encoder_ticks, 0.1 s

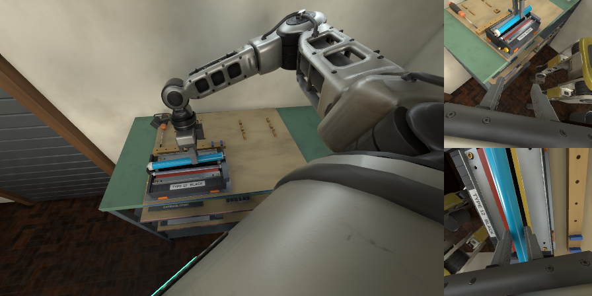R joints 94 39 -111 105 101 -74 2, 379 -148 100, -22 5 -98, 84 -50 -21, 23. L joints 118 87 -120 119 -49 66 113, 340 237 235, 0 -70 -71, -100 -1 0, 48. Torso joints 473. Base. Head -38 51. Camera 100 -46 500, 50 -38 -78, -61 -79 0
3119,2497,782,3242,3200,1202,2068,23,3396,3036,682,3404,1490,2803,3331,48,473,0,0,2048,1620,2631

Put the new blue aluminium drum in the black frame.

3116,2494,782,3238,3198,1204,2067,0,3396,3036,682,3404,1490,2803,3330,48,473,0,0,2048,1621,2631
